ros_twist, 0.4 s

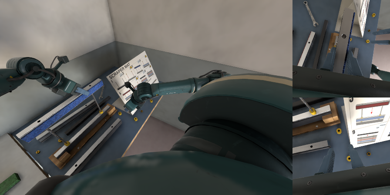R 451 -238 127, 50 15 -85, 29 -96 0, 34. L 566 -78 266, 17 -49 -86, -94 -33 0, 26. Base. Camera 90 -53 606, 53 -46 -71, -66 -75 0

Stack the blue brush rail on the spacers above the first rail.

right_twist: {linear: {x: 0.000, y: 0.000, z: 0.000}, angular: {x: 0.00, y: 0.00, z: 0.00}}
right_gripper: {position: 0.034}
left_twist: {linear: {x: 0.015, y: 0.013, z: -0.030}, angular: {x: 0.00, y: -0.01, z: -0.01}}
left_gripper: {position: 0.000}
cmd_vel: {linear: {x: 0.000, y: 0.000}, angular: {z: 0.000}}
